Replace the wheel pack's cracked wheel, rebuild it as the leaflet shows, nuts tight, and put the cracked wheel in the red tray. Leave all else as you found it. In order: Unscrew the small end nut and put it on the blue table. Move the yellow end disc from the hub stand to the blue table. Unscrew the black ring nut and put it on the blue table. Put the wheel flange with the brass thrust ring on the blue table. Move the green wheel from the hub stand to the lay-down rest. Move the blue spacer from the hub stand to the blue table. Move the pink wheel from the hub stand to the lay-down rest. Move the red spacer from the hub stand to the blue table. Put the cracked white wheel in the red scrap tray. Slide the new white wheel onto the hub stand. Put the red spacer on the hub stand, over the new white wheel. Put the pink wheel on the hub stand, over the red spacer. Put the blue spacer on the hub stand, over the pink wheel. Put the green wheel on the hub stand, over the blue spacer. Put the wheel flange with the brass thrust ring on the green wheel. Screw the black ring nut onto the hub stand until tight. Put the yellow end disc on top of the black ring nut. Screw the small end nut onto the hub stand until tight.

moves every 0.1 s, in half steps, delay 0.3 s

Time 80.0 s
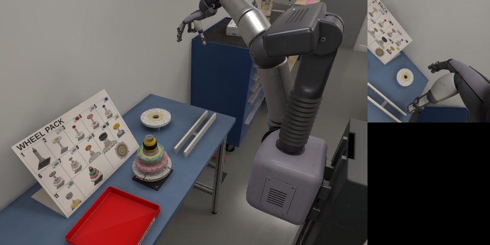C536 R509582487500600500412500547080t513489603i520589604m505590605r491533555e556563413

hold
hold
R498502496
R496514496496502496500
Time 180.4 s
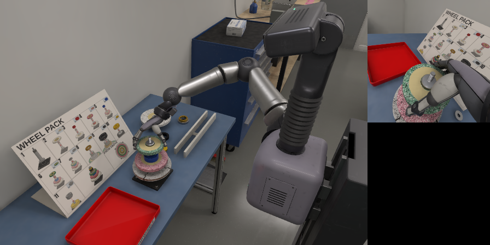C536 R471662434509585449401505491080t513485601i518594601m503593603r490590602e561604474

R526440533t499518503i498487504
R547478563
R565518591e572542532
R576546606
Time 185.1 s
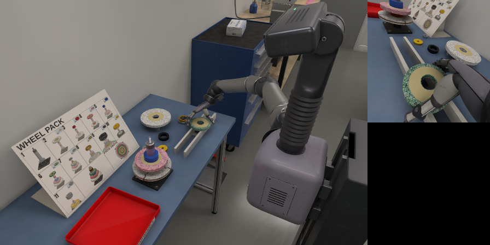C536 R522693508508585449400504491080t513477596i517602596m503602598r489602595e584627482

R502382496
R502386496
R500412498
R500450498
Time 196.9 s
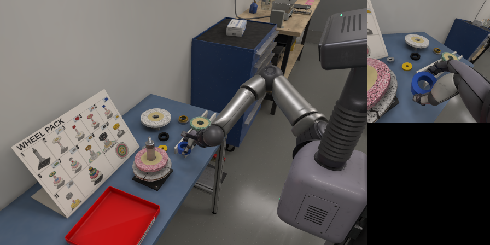C536 R506681449447585505509499600048t512507605i520568605m505569605r491535547e579611463

R504542500
hold
R500504498
hold
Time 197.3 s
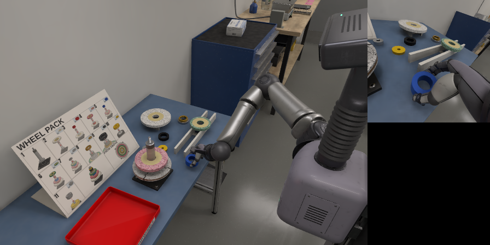C536 R511697450448585505509499600048t513507605i520568605m505569605r491536546e577617464

hold
Rt500510500i500496500m500495499
Rt500501500i500499500m500499500
Rt500499500i500501500m500501500
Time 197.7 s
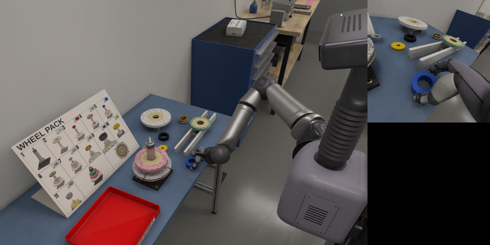C536 R511698450448585505509499600049t513507605i520568605m505569605r491536546e576618464

Rt500498500i500503500m500503500
Rt500497500i500504500m500504500
Rt500494500i500508500m500508500r500499502
Rt500492500i500509500m500509500r500499504
Rt500495500r500499504
Rt500498500m500503500r500499505
Rr500499505
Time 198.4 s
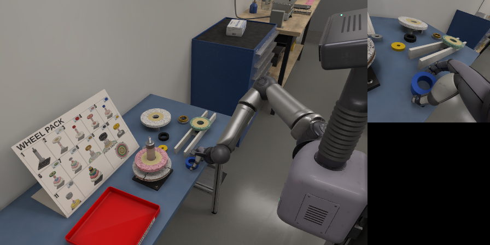C536 R511698450448585505509499600061t513502605i520575605m505575605r491536547e576618464

hold
Rr500500503
R500484498
R500460498r500500501
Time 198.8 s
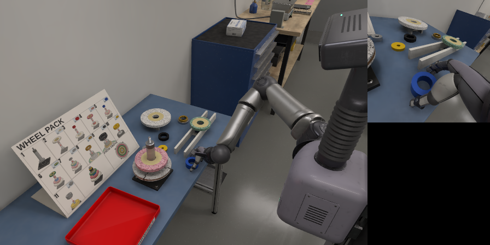C536 R511698450448585505509499600069t513498605i520580605m505580605r492534553e576618464

R500438496492508505500
R495434492477522513500e537482508
R493442489464536520500
R490458487456542523500
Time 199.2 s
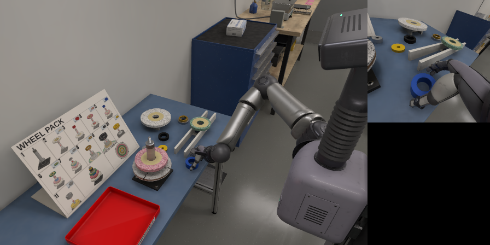C536 R511694450448585505509500600069t513498605i520580605m505580605r491534556e579615464

R490470487455544525500
R490478487453546525500
R490482485453546525500
R490484485453546525500
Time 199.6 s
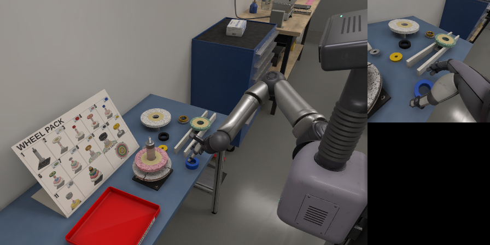C536 R509684448438578499529524593069t513498605i520580605m505580605r491534556e584614465

R490484483453546525500
R490482483451546526500
R490482483451546528500
R490484485453546527500
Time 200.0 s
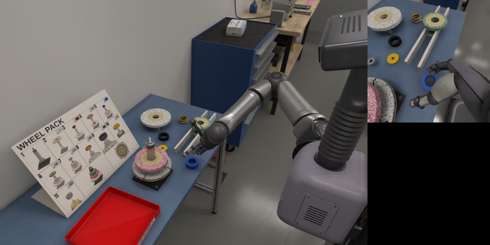C536 R507681446426567498547555569069t513498605i520580605m505580605r491534556e588616467

R490484483453546525500
R490484483453546525500
R490484483456542523500
R492488485464536520500
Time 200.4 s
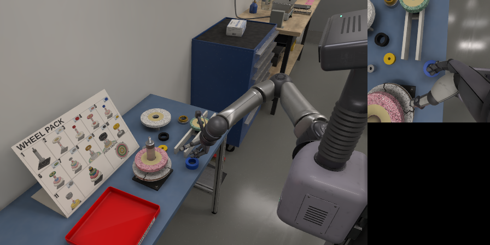C536 R505678444415553503551579533069t513498605i520580605m505580605r491534556e592618468

R495490489474526515500
hold
R498496496494504503500
hold
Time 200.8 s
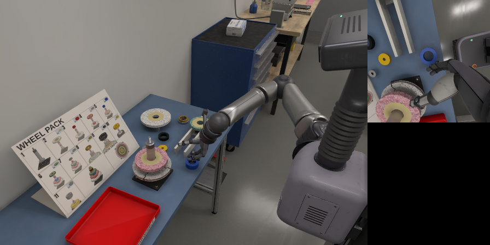C536 R503675441410543513543590499069t513498605i520580605m505580605r491534556e594620468

hold
hold
hold
Rt500499500i499503500m500501500r500499503
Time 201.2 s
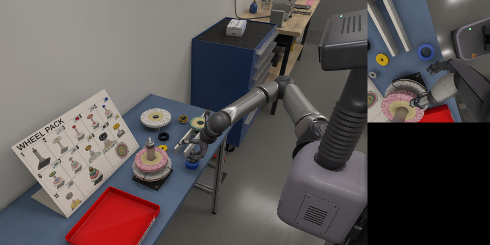C536 R503674441410541514541591493069t513498605i520580605m505580605r491534556e595620468

Rt500495500i498506500m499504500r500498518
Rt500493499i498508499m498508500r498517540
Rt500493499i498506499m498508500r498547543
Rm499506500r498557528
Rr500538509
Rr500519499
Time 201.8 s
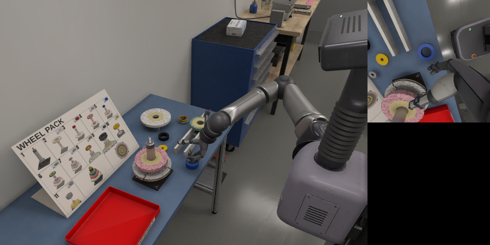C536 R503674441410541514541591493080t513493604i519587605m504585606r491537585e595620468

Rr500507499
R496502498t500512501i500493501m500493500r500495499
R486506502t500516501i500488501m500488500r500490499
R476512503t500515501i500488501r500490499
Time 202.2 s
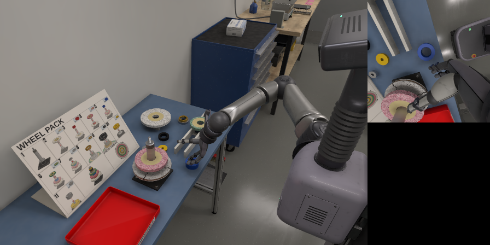C536 R503674441410541514541591493080t513490603i518589604m504590606r490587603e595620468

R470514503t500512500i500493499m500489500r500489500
R468512504t500513500i500493499m500489500r500488500e476510499
R466512504502500502500t500513500i500491500m500488500r500488500
R462510506t500505500i500489500m500488500r500488500
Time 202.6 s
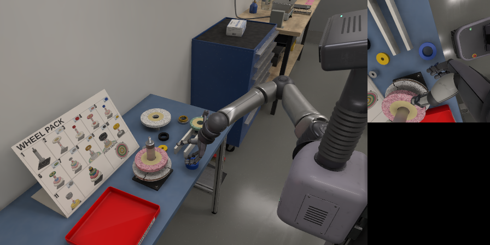C536 R500676442410541514541591493060t513505605i517576606m504579606r490578602e591620468

R455506507t500503500i500489500m500489500r500495500
R448502506t500503500i500495500m500494500r500495500
R444500506t500503500i500495500m500496500r500497500
R444498506t500500499
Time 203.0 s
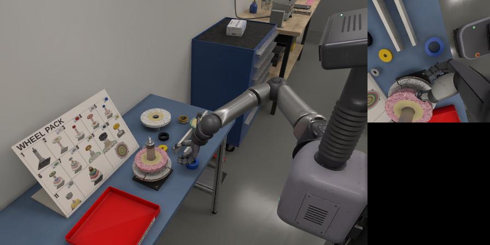C536 R493678443410541515540591494036t513516605i517566606m504564606r490564602e585621467

R447498508t500506499i500494499m500497499
R454498505t500501500i500499500m500501500
hold
R490498499
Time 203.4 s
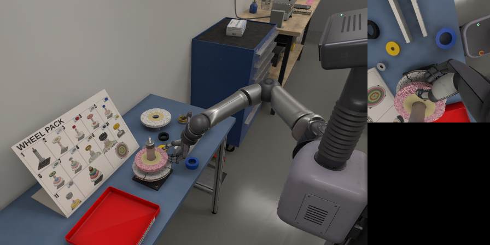C536 R483678444410541514540591494028t513518604i517560606m504558605r490560602e577621464

hold
Rm499501500
hold
Rt500505500i500494500m500495500r500495500
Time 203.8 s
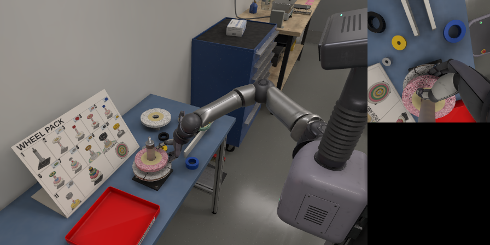C536 R479678445410541514540591494026t513520604i517559606m504559605r490560602e574621463

R498500498
R498502498t500505500i500493500m500495500r500495500
R500500500498502500500t500504500i500493500m500495500r500495500
R500500498t500504500i500498500m500495500r500495500
R500498498t500504500i500500499m500495500r500494500
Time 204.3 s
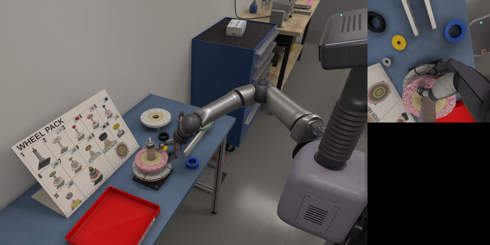C536 R478679445410541514540591494017t513524605i517554606m503555605r490556602e574621463

Rt500500499i500501499r500499500
R500498498t501514496i500489497m500496498r500497499
R500498498497500506500t503529487i499480493m501492496r500494498
R502496498486500518500t506539477i499474488m501488493r501492497
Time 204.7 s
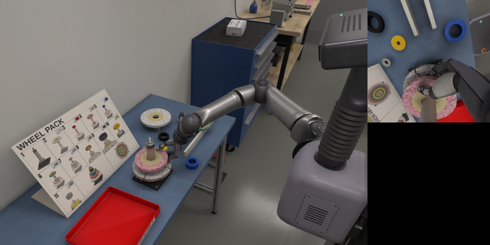C536 R478679445410541515540591493013t513526605i517552605m503551606r489552603e574621463

R502494500479502527500m501488493
R502492500476502533500i500475487m500487493r501492497
R502490500478504537500
R504488500482506538500i499477488m500488494
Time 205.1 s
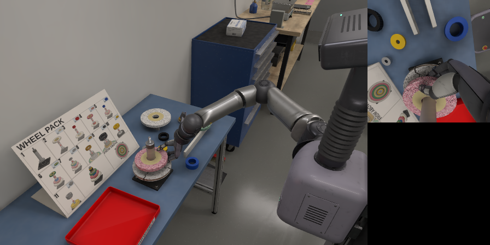C536 R479679446407534513532594486007t512529604i517549605m504550605r490552602e578623465

R504486498488508538500i499478489
R504486496494508537500
R504482496500508532500t509539476i498480490m500489495
R504476498501506524500
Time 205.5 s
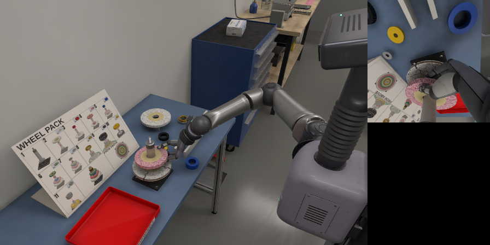C536 R479677446402513513510596475007t510528604i518546605m504549604r490552602e586628467

R502462500
R502442500501502506500
R500426500
R500416498t511539475
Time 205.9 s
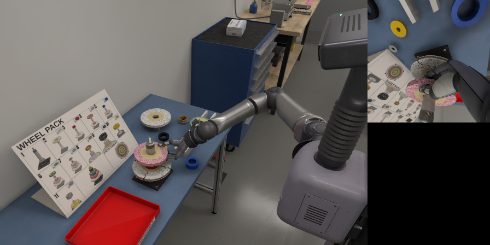C536 R479672445401498516494597475007t510528604i518545605m504549604r490553603e590631468

R500414500
R500414500e510472501
R506418503498502500500
R515422506498506500500
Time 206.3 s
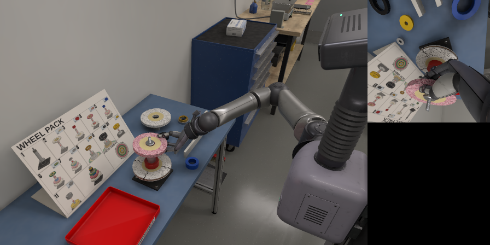C536 R479659445401497517493597476007t511528604i519546605m504549604r490552602e591625468

R533444520500514498500i497479489m500490496
R559484542500526496500
R579522560499536494500
R588544567499540494500
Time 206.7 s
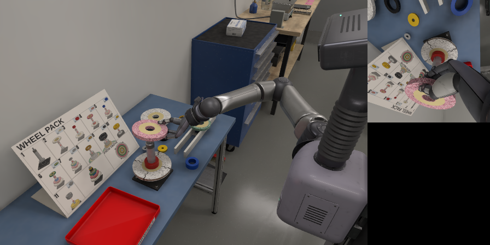C536 R482646448402498521493597475007t512528604i519546605m503549604r490551602e594621468

R588554567499540494500
R583562561499538494500
R579572560499536492500
R575576558499534494500
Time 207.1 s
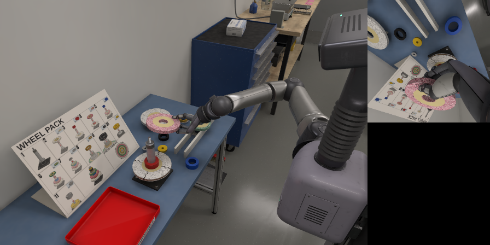C536 R497652460410502543491597477007t512528604i519546605m503549605r490551602e606624469

R571582554499532494500
R564588549499530494500t510539476i498478488
R550590537500524496500
R531588523500514498500
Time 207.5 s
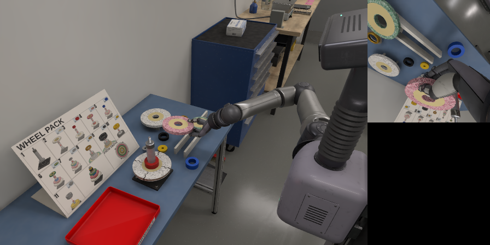C536 R511666472421506561491597479007t512528604i519547605m503549605r490551602e616628467

R515570508500506500500
R504540502
R502512498
hold
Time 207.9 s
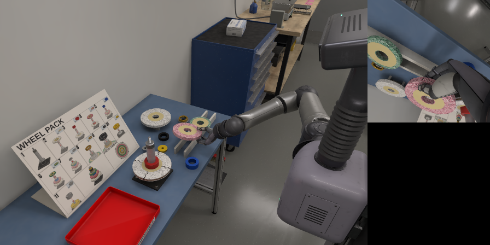C536 R518682478428508569491597480007t514528604i517547605m503548604r490549602e617631467

hold
hold
hold
hold
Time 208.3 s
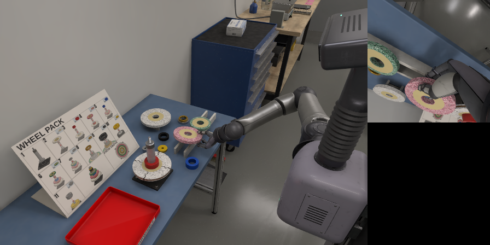C536 R518684478429508570491597480007t514528604i517547605m503548604r490549602e616631467

R498496498t507539475m501492496
hold
R500496498
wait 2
R500508496509500493500
R500520496517500486500
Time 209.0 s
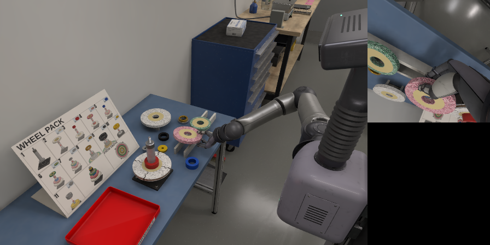C536 R518684478429508570491597480007t513528604i517547605m503548604r490549602e616631467

R500526496516500478500
R500524496507500475500
R500518498493498477500
R500512498482498482500i499476487m500492497r500495498
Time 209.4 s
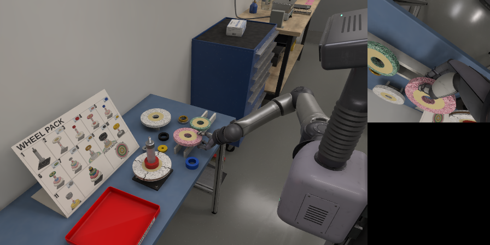C536 R518687478429508570499599487007t513528604i517547605m503548604r490549602e612632468

R500506498483500490500
hold
hold
hold
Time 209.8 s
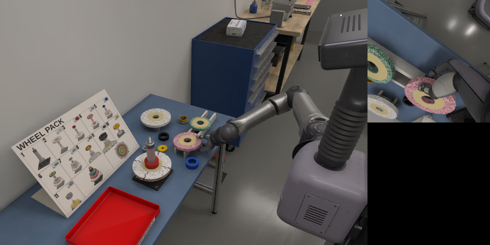C536 R518691478431522569511597480007t513528604i518547605m503549605r489550602e610631468

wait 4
Rt507538476m501491496
hold
hold
R500500498500498498500t503522491i499487494m500495498r501497499
Rt501500500i500499500m499500500r500499500
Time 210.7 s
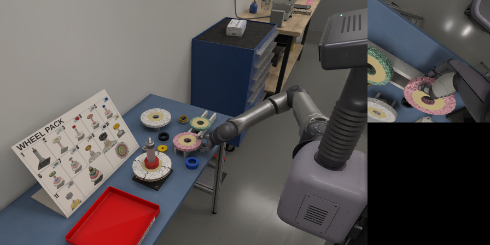C536 R518691478431523569512597479007t513529604i518547605m503549605r489550602e609631468

R500498498500500500500t500499500i500501500m500501500r500501500
Rt501498500i500503500m500503500r500502499
Rt501497500i500504500m500504500r500504499
Rt501493500i500508500m500508500r500507499
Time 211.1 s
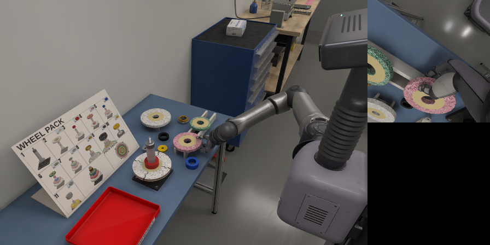C536 R518691478431524568513597479010t512527605i518548606m503550605r489551603e609631468

Rt500492500i500511499m500510499r500509500
Rt499495500i499509499m501509499r500509500
Ri500504500m501502500r500502500
hold
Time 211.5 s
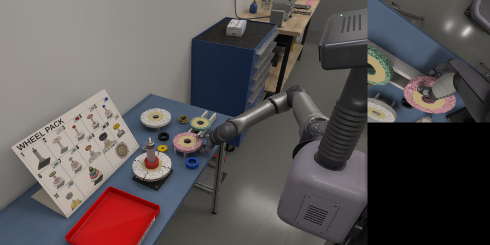C536 R518691478431523568512597479020t513522604i518555606m503556606r489557602e609631468

Ri500498500
R500498498
R509498487
R527498471
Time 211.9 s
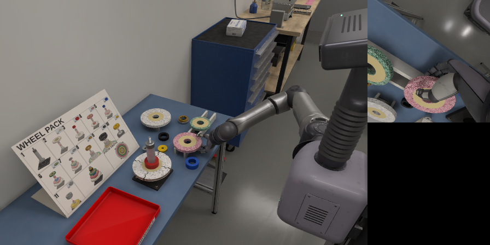C536 R518691478431523568512597479029t512519604i518561606m504560605r489561602e609631468

R543498453
R552498444500498498500
R540492441507488491500
R514484446520472478500e502504500
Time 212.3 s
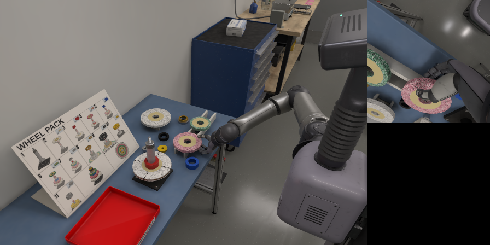C536 R522691474431523568512597479028t512519604i518560605m504560605r489561602e612631468

R488478451529460469500
R471476457534454462500
R463474462534450462500
R464472464534450460500
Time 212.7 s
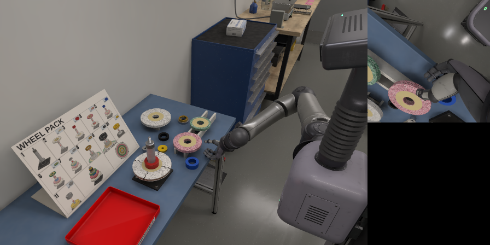C536 R526689464424525560525596491028t512519604i518560605m504560605r489561602e613631468

R464470466534450462500
R462470464536450462500
R460470464536450462500
R460472464536450460500
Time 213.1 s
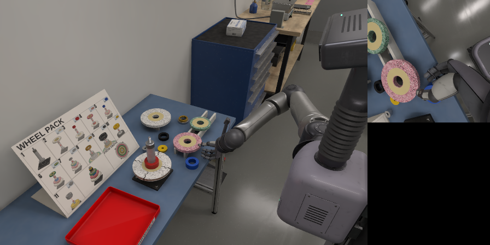C536 R520684456415534541546586522028t512519604i518560605m504560605r489561602e603629469

R462472464536450460500
R462470464534450460500
R460470462534452462500
R460470462534450462500
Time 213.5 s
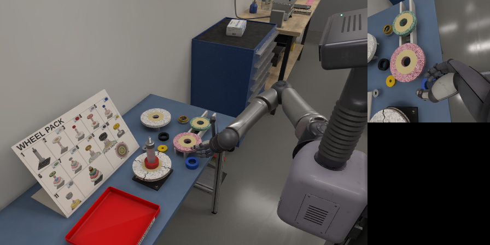C536 R512680450415548523552565556028t512519604i518560605m504560605r489561602e591624468

R460470462536450462500
R460470462536450462500e443466474
R460470462534452462500e445468472
R459472460532452462500
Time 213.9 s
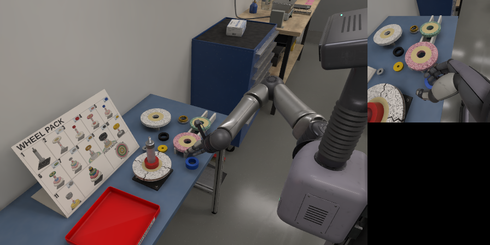C536 R506675443424565510543537582028t512519604i518560605m504560605r489561602e580617465

R462472464530456466500
R468478467527462471500
R477484476520472478500
R488490487
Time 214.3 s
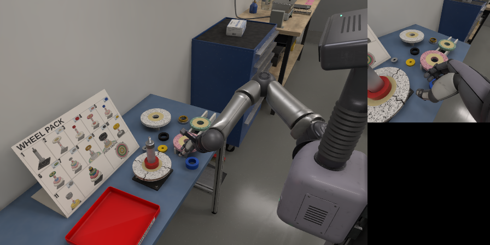C536 R499671436440580504521511597028t512519604i518560605m504560605r489561602e570611460

R497496494504494496500
R500498498
hold
hold
